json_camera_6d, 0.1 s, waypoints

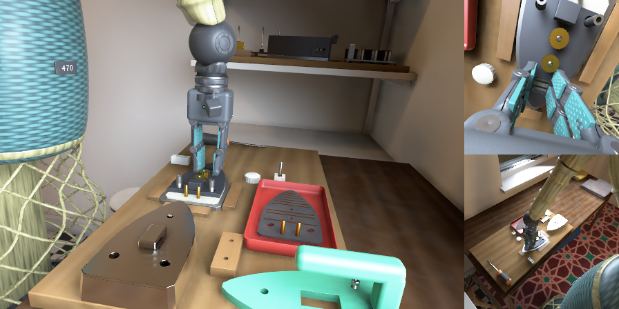R -47 16 660, -5 95 30, -98 -10 15, 26. Camera 280, 5 -95 -31
{"arm": {"position": [-0.047, 0.016, 0.660], "rotation": [-0.169, 0.292, -0.941, -0.984, -0.101, 0.145], "gripper": 0.026}}

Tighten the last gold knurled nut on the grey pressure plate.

{"arm": {"position": [-0.054, 0.019, 0.648], "rotation": [-0.030, 0.304, -0.952, -0.998, -0.059, 0.013], "gripper": 0.026}}
